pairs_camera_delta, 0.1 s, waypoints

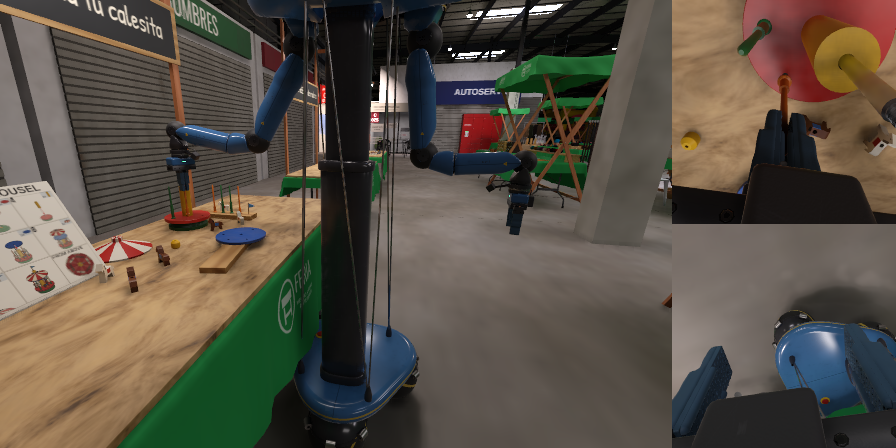R 617 11 1078, 0 96 28, -38 26 -89, 94. L -624 -149 1269, -1 96 28, 59 -22 78, 6. Base. Camera 1168, 1 -96 -28

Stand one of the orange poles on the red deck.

R: position x=+0 y=+1 z=+0 | L: position x=+0 y=+10 z=+3 rotation rx=+0.3 ry=+0.0 rz=-0.1 grip=-6 | base forward=+0 left=+0 turn_left=+0.0
